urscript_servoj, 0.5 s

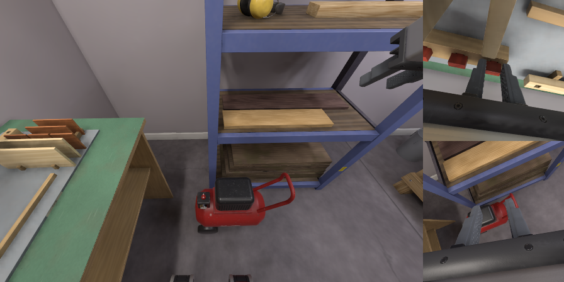R joints 119 80 -85 134 -97 93 62, 390 -312 319, 61 -11 -79, -17 -98 0, 36. L joints 92 72 -122 44 -92 60 -109, 376 752 61, -2 42 -91, -100 -5 0, 23. Torso joints 469. Base. Head 0 49. Camera 118 0 460, 66 0 -75, 0 -100 0
servoj([2.0749, 1.3962, -1.4896, 2.3436, -1.7002, 1.6276, 1.0841]) # right
rq_move(172) # right
servoj([1.6129, 1.2592, -2.1206, 0.7626, -1.6143, 1.0478, -1.9071]) # left
rq_move(202) # left
set_torso([0.469])
set_base([0.000, 0.000, 0.0000])
set_head([-0.0003, 0.8510])

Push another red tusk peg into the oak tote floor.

servoj([1.6858, 1.2852, -2.1101, 0.7975, -1.6664, 1.1072, -1.9108]) # left
rq_move(255) # left
set_base([0.000, 0.000, 0.0003])
